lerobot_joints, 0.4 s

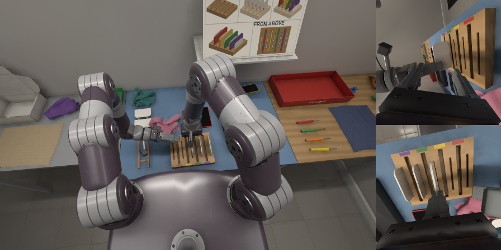R joints -27 38 28 104 0 10 23, 365 -36 903, 0 0 -100, -7 100 0, 3. L joints 11 67 14 107 -103 -67 64, 351 43 932, -7 -93 -36, 35 31 -88, 72. Torso joints 807. Base. Head -3 60. Camera 9 -2 1666, 49 -3 -87, -5 -100 0
{"right_j1.pos": -26.6, "right_j2.pos": 37.8, "right_j3.pos": 28.5, "right_j4.pos": 103.7, "right_j5.pos": -0.1, "right_j6.pos": 9.6, "right_j7.pos": 22.7, "right_grip.pos": 3, "left_j1.pos": 11.4, "left_j2.pos": 66.6, "left_j3.pos": 13.8, "left_j4.pos": 106.6, "left_j5.pos": -102.7, "left_j6.pos": -67.3, "left_j7.pos": 63.6, "left_grip.pos": 76, "t1.pos": 806.9, "forward.pos": 0.0, "left.pos": 0.0, "turn_left.pos": 0.0, "pan.pos": -2.9, "tilt.pos": 60.2}

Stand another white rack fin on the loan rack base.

{"right_j1.pos": -26.5, "right_j2.pos": 40.8, "right_j3.pos": 29.5, "right_j4.pos": 101.8, "right_j5.pos": 0.1, "right_j6.pos": 7.3, "right_j7.pos": 22.5, "right_grip.pos": 0, "left_j1.pos": 9.9, "left_j2.pos": 60.2, "left_j3.pos": 12.8, "left_j4.pos": 108.5, "left_j5.pos": -105.2, "left_j6.pos": -56.2, "left_j7.pos": 59.8, "left_grip.pos": 76, "t1.pos": 806.9, "forward.pos": -0.1, "left.pos": 0.0, "turn_left.pos": 0.0, "pan.pos": -3.0, "tilt.pos": 60.1}
